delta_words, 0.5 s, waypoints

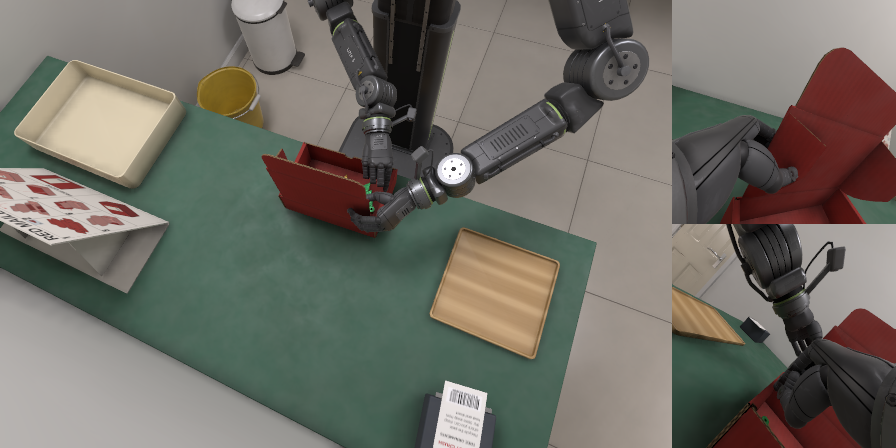R 33 788 381, 0 82 -57, 0 -57 -82, 0, tips 17 37 68, 14 40 105, 5 37 62, -9 34 56, -19 33 50. L -30 722 307, -87 37 32, 35 0 94, 10, tips 12 -28 104, 18 -50 104, 3 -50 105, -10 -50 102, -23 -51 92. Base. Camera 869, -9 93 35, 100 9 0

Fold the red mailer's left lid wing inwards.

R down 11 away 2 tipaway 1t500500500i506477487m500500500r500500500l500500500 L right 13 down 1 near 2 cw 1 open 50t501530499i500478502m500478500r500478500l500480500 B500500500
